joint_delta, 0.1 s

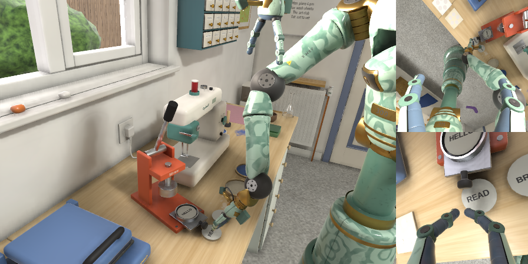R joints 54 13 -132 60 -156 48 85, 370 -133 50, 47 -23 -85, -83 -44 -34, 5, tips 0 -8 96, 0 8 97. L joints 101 8 -82 89 -80 100 -7, 353 -61 515, 0 0 -100, 0 -100 0, 83, tips 0 50 96, 0 -49 97. Torso joints 584. Camera 639 376 587, -33 -85 -42, -94 34 6

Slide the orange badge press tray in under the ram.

R481496500447499462491500t500500501i500500500
